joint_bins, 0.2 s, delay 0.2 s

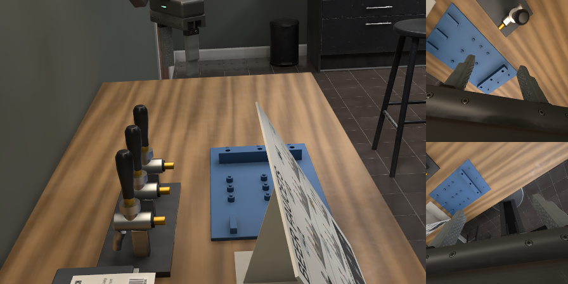R joints 149 -9 -131 96 -30 54 -158, 456 20 511, 0 0 -100, 0 -100 0, 110. L joints 114 47 -129 106 -65 9 -158, 501 379 269, 1 0 -100, 83 -55 0, 70. Torso joints 905. Camera 67 1291 552, 35 -85 -40, -93 -36 -5

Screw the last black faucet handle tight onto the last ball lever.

128 128 128 128 128 128 128 255 127 129 128 131 128 126 130 163 128
